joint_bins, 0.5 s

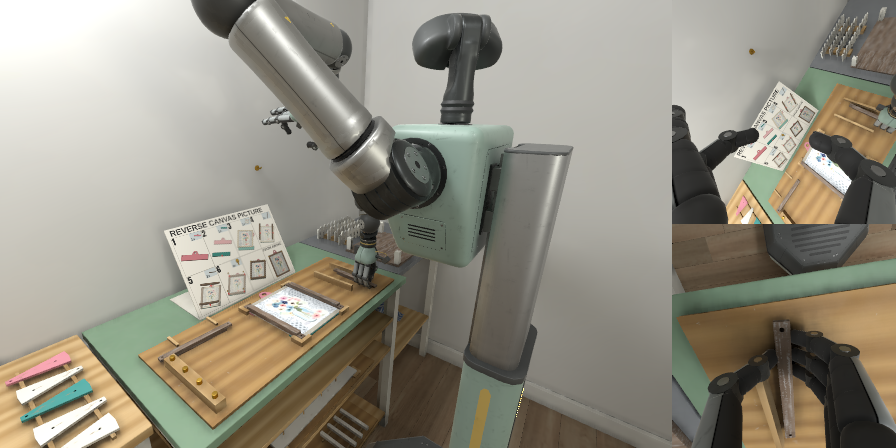R joints 86 43 -121 120 -61 -19 77, 374 -208 27, -1 -1 -100, 6 100 -1, 11, tips 0 -15 144, 23 14 146, 0 14 146, -23 14 147. L joints 146 33 -99 128 -62 2 -146, 498 13 547, 68 -35 -65, -73 -45 -52, 53, tips 0 36 132, 23 -103 129, 0 -34 134, -23 -102 129. Torso joints 795. Base. Camera -177 715 611, 57 -76 -32, -79 -61 2

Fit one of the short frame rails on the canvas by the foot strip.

154 127 134 151 111 146 137 0 128 128 128 128 128 128 128 128 128 128 128 128 128 128 128 127 128 129 128 108 128 128 128 128 128 128 128 128 128 128 128 128 127 128 128 128
